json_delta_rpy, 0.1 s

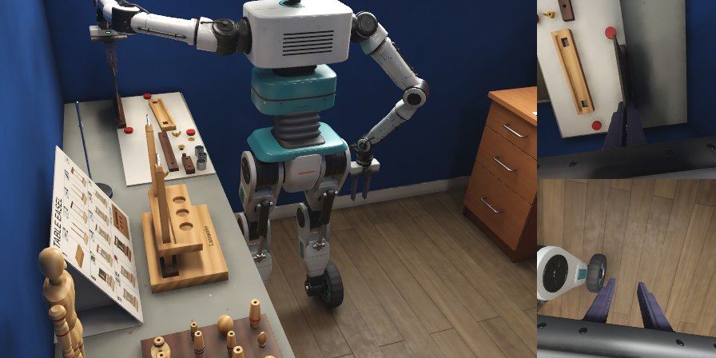R 71 -340 487, 0 0 -100, 0 -100 0, 42. L 458 582 993, 0 0 -100, 0 100 0, 3. Base. Camera -1534 620 1728, 80 -27 -54, -31 -95 3

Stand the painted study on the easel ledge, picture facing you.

{"left": {"position": {"x": -1.5, "y": -4.1, "z": 9.6}, "rotation": {"roll": -0.1, "pitch": 0.2, "yaw": -1.5}, "grip": 0.00}}
